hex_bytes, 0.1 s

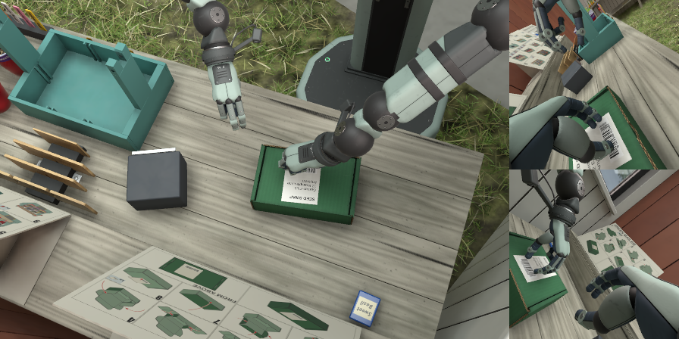R -131 934 481, 7 91 -41, 15 -42 -90, 28, tips 13 19 104, 20 59 105, 5 60 105, -8 34 55. L -5 1022 412, 1 100 9, 100 -2 2, 30, tips 13 -18 105, 20 -61 105, 5 -61 106, -8 -34 55. Base. Camera 1111, -10 93 36, 99 10 0

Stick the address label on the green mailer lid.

800800800800800800A5480080080080080080080080080080080080080580A83F8008008009F1800800800800800800800800800800800800800800800
